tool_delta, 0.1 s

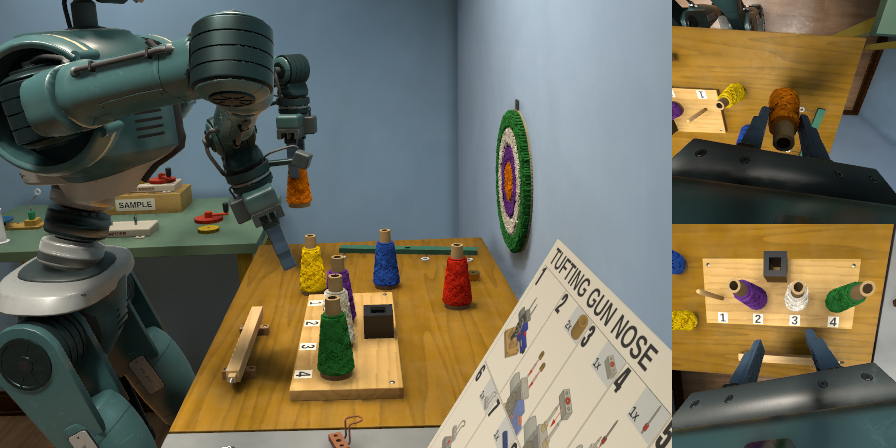R -97 326 1057, 31 95 7, 22 0 -98, 58. L -95 270 1481, 0 100 0, 21 0 98, 41. Base. Camera 494, -1 26 97, 100 5 0

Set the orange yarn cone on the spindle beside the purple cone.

R500500500 L473455493500500516495 B500500500
